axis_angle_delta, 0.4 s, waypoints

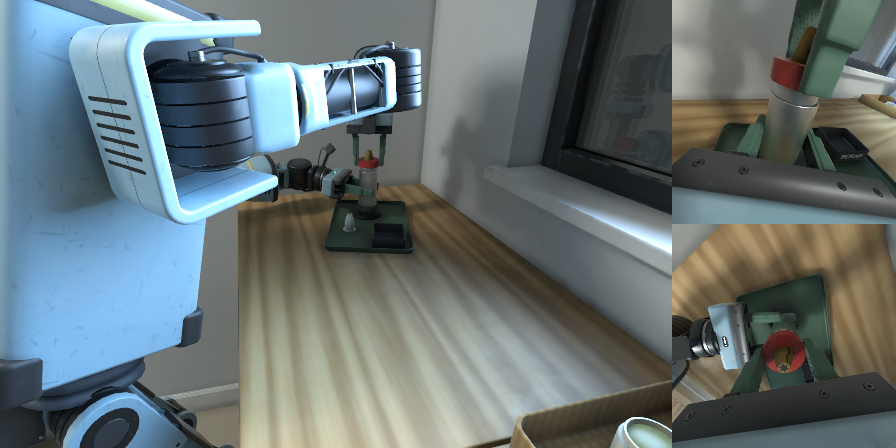R 613 -98 156, 1 0 -100, 49 -87 1, 53. L 616 -107 79, 30 -95 -11, -95 -30 0, 47. Base. Camera -222 -613 421, 73 54 -41, 59 -80 -1

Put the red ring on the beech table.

right position: 0.0 0.0 0.5; rotation: 0.23 -0.53 0.82 0.2; gripper: 4.0
left position: 0.0 0.0 -0.1; rotation: -0.57 -0.49 -0.66 0.3; gripper: 3.7
base: 0.0 0.0 0.0
